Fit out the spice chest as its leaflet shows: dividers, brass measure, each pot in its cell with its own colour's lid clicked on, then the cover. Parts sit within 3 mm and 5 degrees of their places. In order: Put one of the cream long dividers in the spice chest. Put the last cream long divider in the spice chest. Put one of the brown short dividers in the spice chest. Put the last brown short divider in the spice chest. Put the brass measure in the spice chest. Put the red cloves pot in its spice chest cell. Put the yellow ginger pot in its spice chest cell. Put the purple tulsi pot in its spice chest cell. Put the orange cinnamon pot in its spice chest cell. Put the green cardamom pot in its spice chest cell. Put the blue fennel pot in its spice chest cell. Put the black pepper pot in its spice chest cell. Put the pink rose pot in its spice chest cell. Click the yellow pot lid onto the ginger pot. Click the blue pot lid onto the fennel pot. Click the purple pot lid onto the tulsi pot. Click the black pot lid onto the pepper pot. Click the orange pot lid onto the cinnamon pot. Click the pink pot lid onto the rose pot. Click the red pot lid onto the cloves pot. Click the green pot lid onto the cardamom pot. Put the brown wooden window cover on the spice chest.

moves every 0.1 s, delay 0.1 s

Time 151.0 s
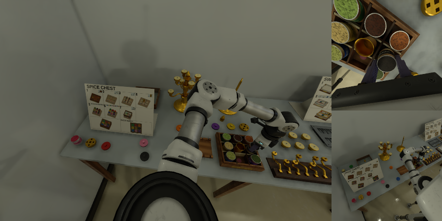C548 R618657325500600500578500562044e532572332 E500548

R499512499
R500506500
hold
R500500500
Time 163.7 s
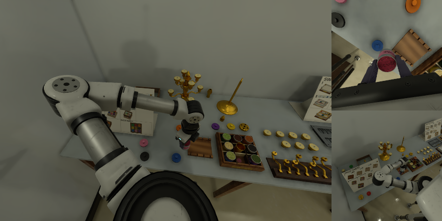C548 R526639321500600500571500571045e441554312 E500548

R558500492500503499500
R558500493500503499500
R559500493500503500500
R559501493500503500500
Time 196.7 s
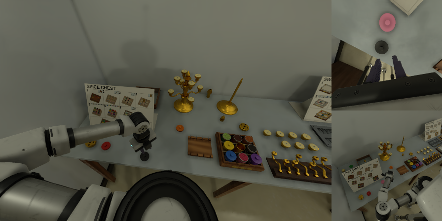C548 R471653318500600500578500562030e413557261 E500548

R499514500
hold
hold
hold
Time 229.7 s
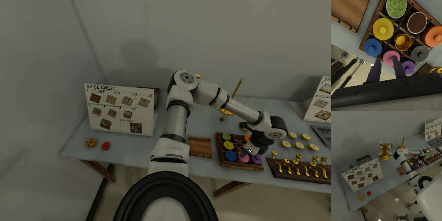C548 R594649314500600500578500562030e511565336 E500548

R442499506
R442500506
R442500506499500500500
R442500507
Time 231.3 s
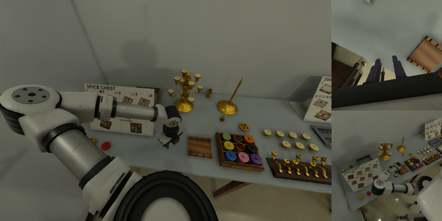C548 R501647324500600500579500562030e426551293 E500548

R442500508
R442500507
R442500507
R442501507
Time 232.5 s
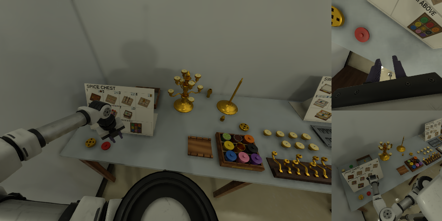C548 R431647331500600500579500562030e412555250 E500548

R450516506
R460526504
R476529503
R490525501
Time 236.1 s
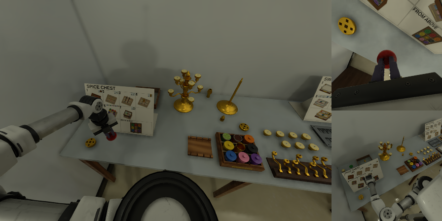C548 R428642334499600500579500562014e412554251 E500548

R561499502
R561500502
R561500502
R561500502
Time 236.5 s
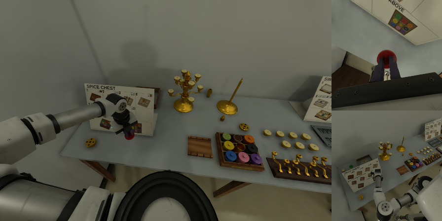C548 R453642335499600500578500562014e414551260 E500548

R561499502
R561500502
R561500502
R561500502
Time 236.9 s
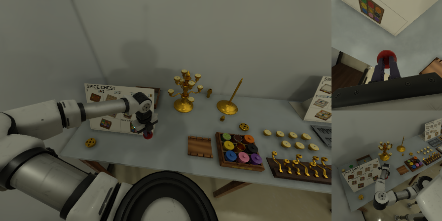C548 R478642336499600500578500562014e418550275 E500548

R561500502
R561500502
R561500502
R560500502
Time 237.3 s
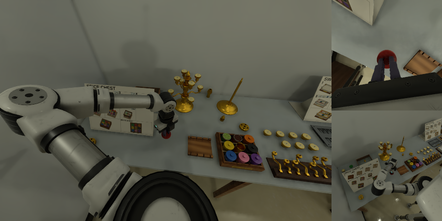C548 R502642337500600500578500562014e427551295 E500548

R560500502
R560500502500500500500
R561500502
R561500502
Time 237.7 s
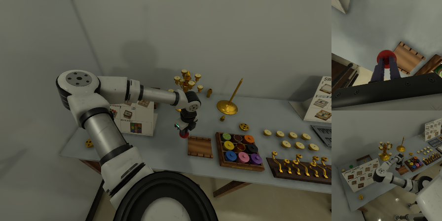C548 R527642338499600500578500562014e443553314 E500548

R561500502
R560501502
R560501502
R560501503
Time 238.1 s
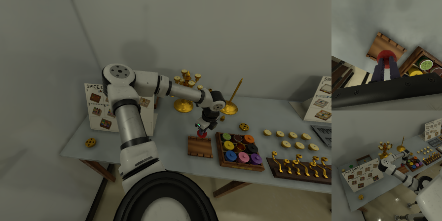C548 R551642339500600500578500562014e464556328 E500548

R561500503
R561500502
R561500502
R560501502501500500500
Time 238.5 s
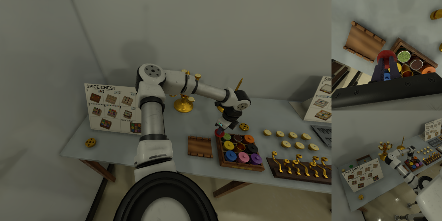C548 R576642340500600500578500562014e487559335 E500548

R558501503
R555501503
R542503502
R527505501
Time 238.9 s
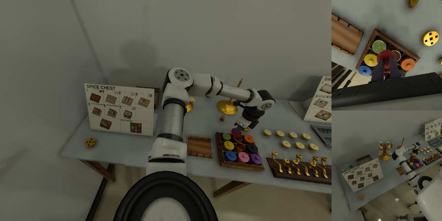C548 R599642341500600500578500562014e509564336 E500548

R512504501
hold
hold
hold
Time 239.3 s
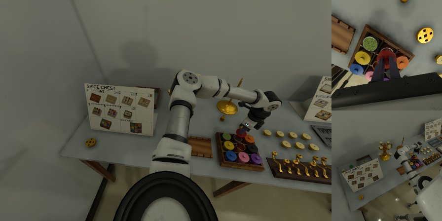C548 R604644341500600500578500562014e516566336 E500548

hold
R500505499
R501511498
R501518497
R501521498
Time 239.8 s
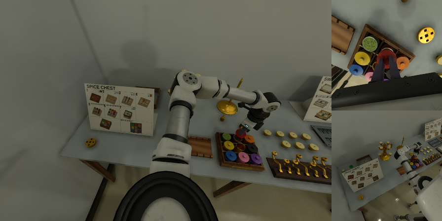C548 R604646341500600500578500562014e517567336 E500548

R501520498
R501517499
R500512500
R500509500
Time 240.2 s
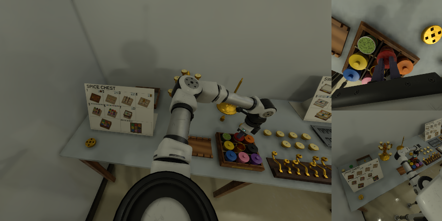C548 R604653341500600500578500562014e518571336 E500548

R500508500
R500508500
R500508500
hold
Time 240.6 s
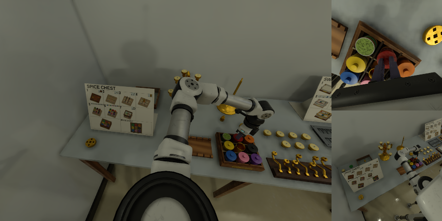C548 R604656341501600500578499562014e518572336 E500548

R500503500
R500500501
hold
R500499501
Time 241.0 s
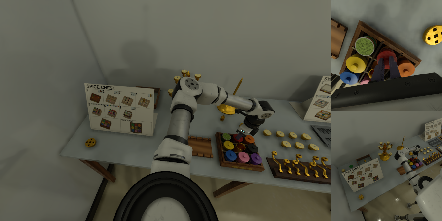C548 R604655341500600500578500562014e518572336 E500548

hold
hold
hold
R500500500500500500516
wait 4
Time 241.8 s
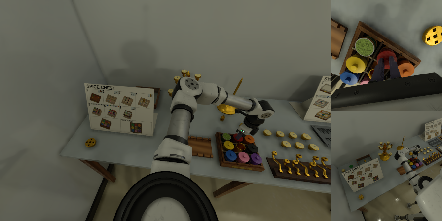C548 R604655341500600500578500562020e518572336 E500548

hold
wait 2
R500491500
R499481500
R497465498
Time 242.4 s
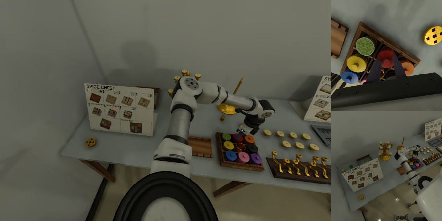C548 R604653341500600500578500562030e518572336 E500548

R492456496
R483452490
R472456484
R462466478
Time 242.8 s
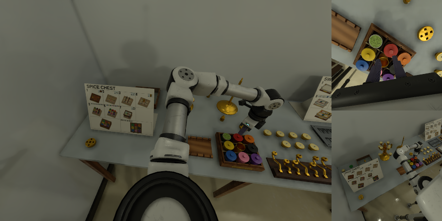C548 R599636338500600500578499562030e513562336 E500548

R456476475
R454486473
R456493473
R464498478
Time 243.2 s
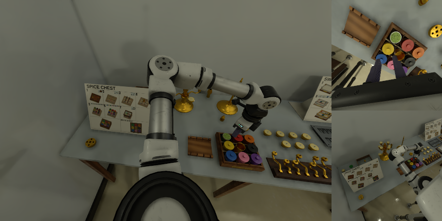C548 R582628328500600501579499562030e497553334 E500548

R475500485
R487500492499500500500
hold
hold
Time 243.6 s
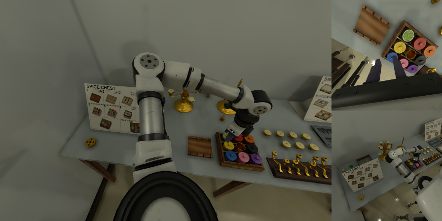C548 R573627322500600501578499562030e486550333 E500548

hold
B501502500
B505506500
B510511500
B515518500
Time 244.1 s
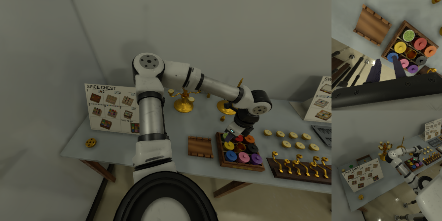C548 R573627322500600500579500562030e486550333 E500548

B520524500
B525530499
B529534499
B532538500
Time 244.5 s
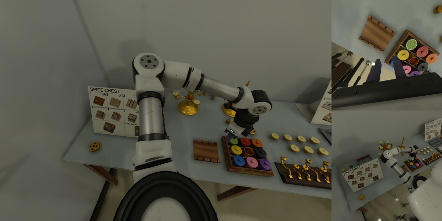C548 R573627322500600500579500562030e486550333 E500548

B535541500
B537543500
B538545499
B538545499
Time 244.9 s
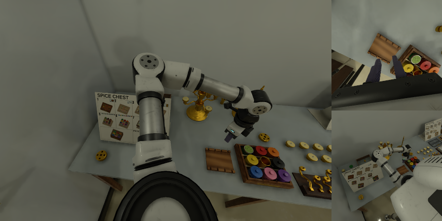C548 R574627322500600500579500562030e486550333 E500548

B538545499
B537543500
B535541500
B532538500
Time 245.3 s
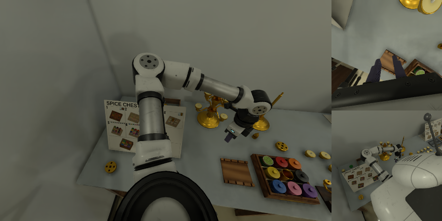C548 R574627322500600500579500562030e486550333 E500548

B529535500
B525530500
B520524500
B515518499
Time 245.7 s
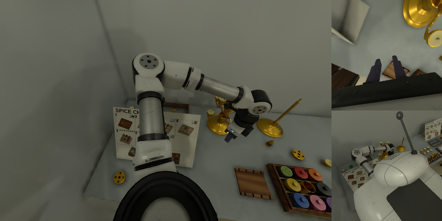C548 R574627322500600500579500562030e487550333 E500548

B510512500
B505506500
hold
hold
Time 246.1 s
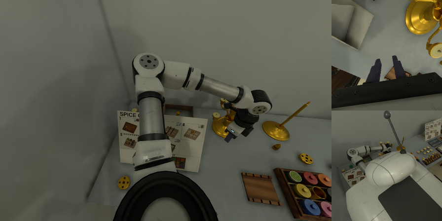C548 R574627322500600500579500562030e487550333 E500548

hold
hold
hold
E495500
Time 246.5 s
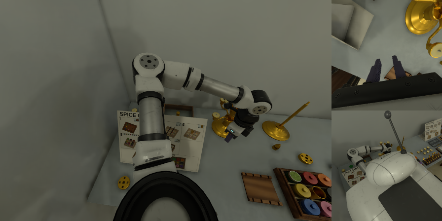C548 R574627322500600500579500562030e486550333 E500548

E479500
E458500
E448500
E458500
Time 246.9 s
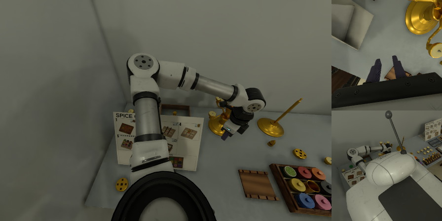C548 R568627327500600500575500567030e480550332 E496548

hold
hold
hold
hold
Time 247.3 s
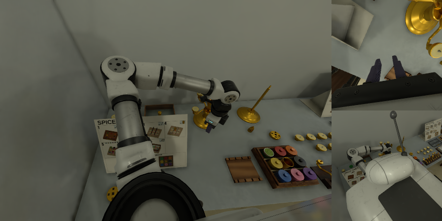C548 R553627335500600500564500577030e466550328 E488548

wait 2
R500491500
R499480501500501500500
R496465504500503500500e489500496
R491455507500506500500e486502495
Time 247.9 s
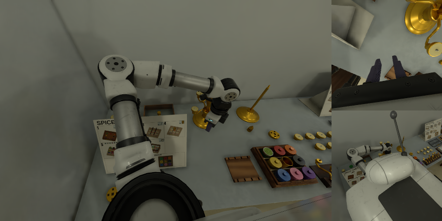C548 R553624335500600500564500576030e465549327 E488548

R482451512500509500500
R475452516500511500500
R467457521500511500500
R461464524500511501500
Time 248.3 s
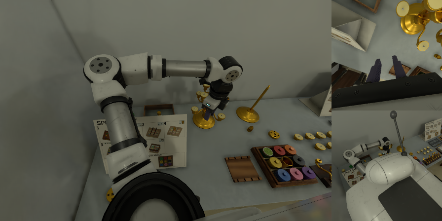C548 R546605339500600500573499569030e458547323 E488548

R456473528500511501500
R453479529500512500500
R451485530500511500500
R451490531500511500500e477503483
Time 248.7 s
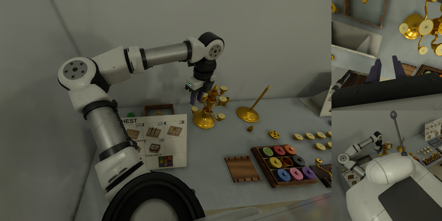C548 R530593350500600500583499556030e446547316 E488548

R450495531500511501500e480502484
R450497531500511501500
R451499530500510501500
R455500528500509500500
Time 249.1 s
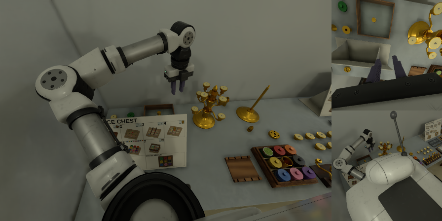C548 R510590362500600500590500543030e438549310 E488548

R464501522500506501500
R475501515
R487500508501501501500
hold
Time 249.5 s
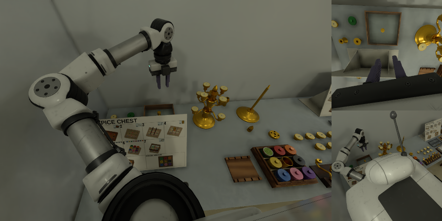C548 R495590371500600500594500535030e434552308 E488548

hold
hold
hold
hold
R501500500
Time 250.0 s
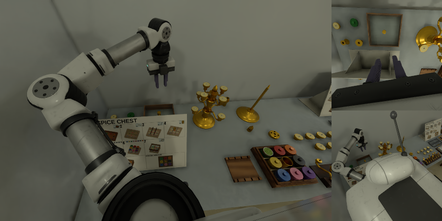C548 R493590372500600500594500534030e434552307 E488548

hold
hold
hold
R492500502
R482500506
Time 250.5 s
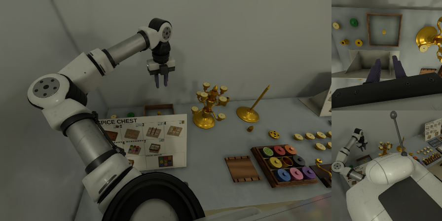C548 R494590372500600500594500534030e434552307 E488548

R467501512
R457503516
R450506518
R448510519
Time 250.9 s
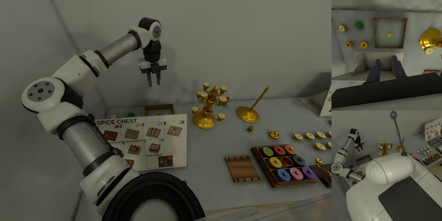C548 R482590376500600500594500534030e431553305 E488548

R447515519
R449520518
R452525517500500500500
R455531516
